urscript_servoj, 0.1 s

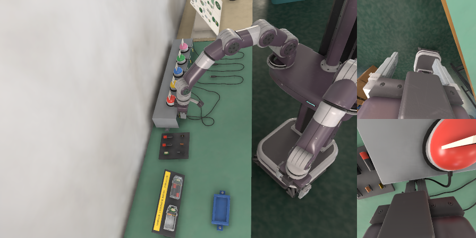R joints 13 48 20 60 -8 44 36, 592 -338 43, 13 -13 -98, -71 -71 0, 10. L joints 10 34 9 90 0 47 -10, 499 262 102, 0 0 -100, 0 -100 0, 94. Torso joints 639. Base. Camera 902 432 1097, -21 -58 -79, -80 56 -20
servoj([0.2355, 0.8297, 0.3453, 1.0391, -0.1351, 0.7720, 0.6367]) # right
rq_move(227) # right
servoj([0.1685, 0.5901, 0.1585, 1.5784, 0.0003, 0.8136, -0.1687]) # left
rq_move(0) # left
set_torso([0.639])
set_base([0.000, 0.000, 0.0000])

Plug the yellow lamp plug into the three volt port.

servoj([0.2344, 0.8270, 0.3458, 1.0416, -0.1342, 0.7734, 0.6369]) # right
rq_move(180) # right
set_base([0.000, 0.000, -0.0003])
